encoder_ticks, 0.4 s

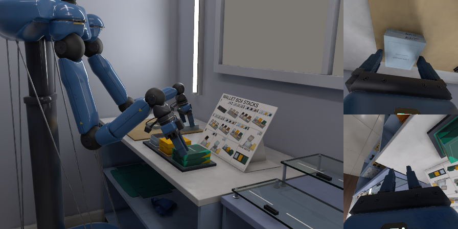R joints 20 8 123 4 -102 -6, 514 -358 128, 47 -10 -88, 21 98 0, 32. L joints 19 23 87 -1 -93 4, 604 404 47, 28 12 -95, -41 91 0, 94. Torso joints 637. Base. Camera 415 -1492 513, 5 98 -21, 100 -5 1
2278,2134,3447,2096,889,1975,32,2267,2315,3041,2033,990,2099,94,637,0,0,2048

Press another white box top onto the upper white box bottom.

2278,2134,3447,2096,889,1975,32,2268,2313,3039,2033,993,2098,77,637,0,0,2048
